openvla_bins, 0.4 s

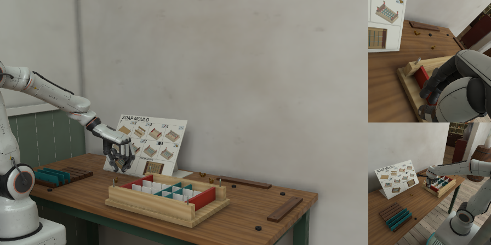R -261 181 1637, 8 98 16, 100 -8 2, 11, tips 21 50 177, 34 83 178, 9 83 178, -14 58 93, -31 56 84. Base. Camera 558, -2 -99 -16

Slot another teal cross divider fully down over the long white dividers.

65 127 169 126 83 123 22 128 128 128 128 128 128 128 128 128 128 128 128 128 128 128 128 128 128
